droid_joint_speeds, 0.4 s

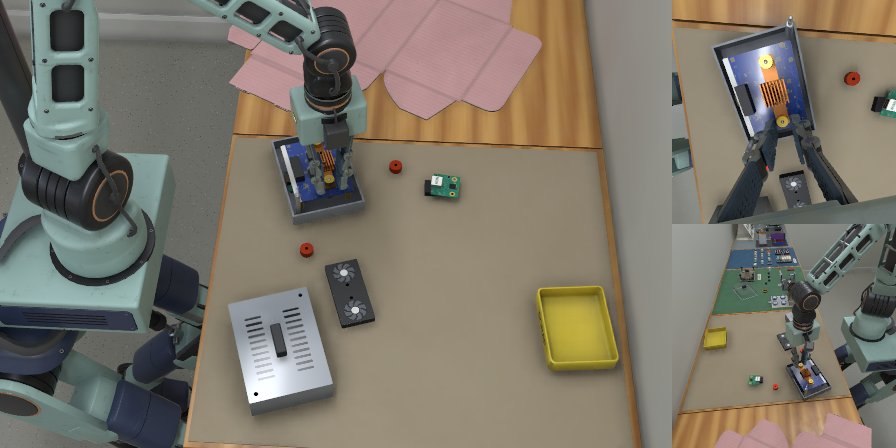R joints -64 9 -44 129 8 45 -94, 349 134 62, 0 0 -100, 95 32 0, 22. Torso joints 238. Base. Camera 417 -712 1176, -4 56 -82, 100 6 -1

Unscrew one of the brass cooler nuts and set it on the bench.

[-0.37, 0.01, -0.36, 0.04, 0.06, 0.00, 1.88, 1.00, 0.000, 0.000, 0.000, 0.000]
